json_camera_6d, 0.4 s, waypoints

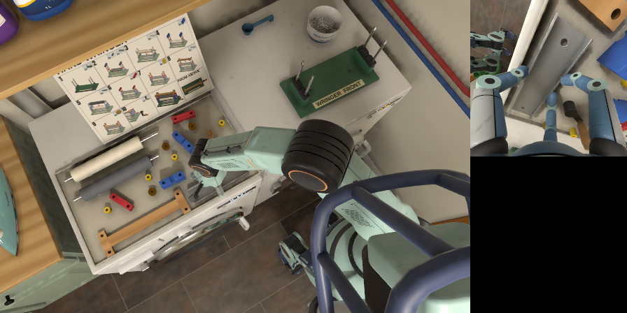R -72 74 1126, 0 29 96, -50 -83 25, 49, tips 0 -43 147, 20 19 143, -20 19 143. Base. Camera 1125, 0 -29 -96
{"arm": {"position": [-0.072, 0.074, 1.126], "rotation": [-0.863, 0.482, -0.148, -0.505, -0.826, 0.253], "gripper": 0.049, "thumb": [0.000, -0.043, 0.147], "index": [0.020, 0.019, 0.143], "middle": [-0.020, 0.019, 0.143]}, "base": [0.000, 0.000, 0.000]}

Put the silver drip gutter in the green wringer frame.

{"arm": {"position": [-0.042, 0.023, 1.082], "rotation": [-0.864, 0.481, -0.149, -0.504, -0.827, 0.250], "gripper": 0.031, "thumb": [0.000, -0.022, 0.142], "index": [0.023, 0.004, 0.143], "middle": [-0.021, 0.003, 0.142]}, "base": [0.000, 0.000, 0.000]}
